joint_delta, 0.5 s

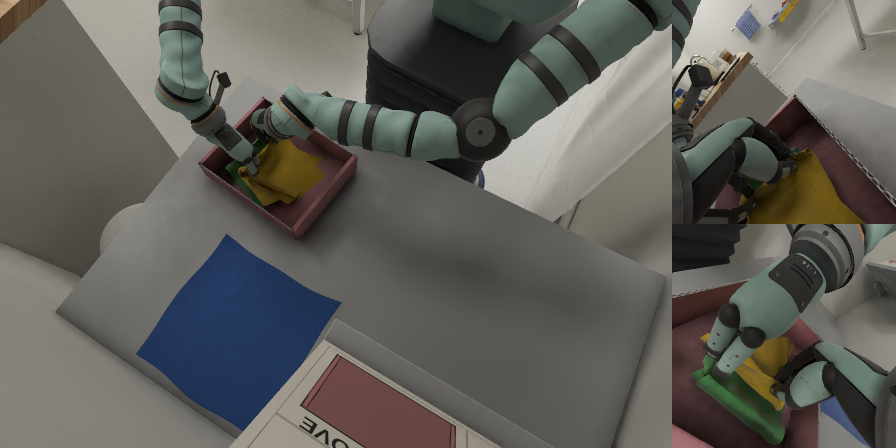R joints 41 58 -57 89 116 -58 -46, 440 -225 842, 0 0 -100, 15 99 0, 0, tips 14 36 103, 18 47 104, 4 49 104. L joints 59 -5 -69 61 75 -56 -1, 363 -223 840, 0 0 -100, -6 100 0, 0, tips 13 -36 103, 17 -48 105, 4 -47 105. Torso joints 315. Base. Camera 674 181 1598, -28 -23 -93, -57 82 -3

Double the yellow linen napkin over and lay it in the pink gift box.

R493495502486502501483500t500512495i499490496m500496498 L507489484471510526483500t502485494i500513495m500506498 B500500500
